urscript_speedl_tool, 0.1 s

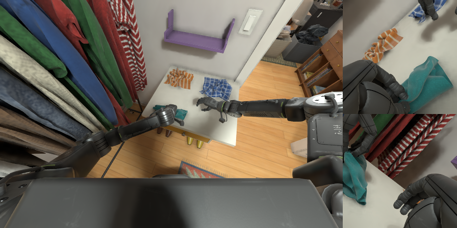R 192 577 420, -38 88 28, -71 -47 52, 30, tips 13 18 105, 18 61 105, 3 61 105, -10 61 102, -23 63 92. L 23 590 371, 4 99 14, -25 15 -96, 0, tips 13 -37 103, 17 -48 105, 3 -46 104, -11 -43 102, -23 -45 92. Base. Head 0 57. Camera 1456, 1 84 54, 100 -2 0

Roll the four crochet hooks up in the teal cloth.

speedl(in_tool([0.000, 0.000, 0.000, 0.00, 0.00, 0.00]), a=5) # right
rq_move(159) # right
set_thumb([0.000, 0.000, 0.000]) # right
set_index([0.000, 0.000, 0.000]) # right
set_middle([0.000, 0.000, 0.000]) # right
set_ring([0.000, 0.000, 0.000]) # right
set_little([0.000, 0.000, 0.000]) # right
speedl(in_tool([-0.034, 0.011, 0.002, 0.20, 0.09, 0.17]), a=5) # left
rq_move(255) # left
set_thumb([0.000, 0.000, 0.000]) # left
set_index([0.000, 0.000, 0.000]) # left
set_middle([0.000, 0.000, 0.000]) # left
set_ring([0.000, 0.000, 0.000]) # left
set_little([0.000, 0.000, 0.000]) # left
set_base([0.000, 0.000, 0.00])
set_head([0.00, 0.00])
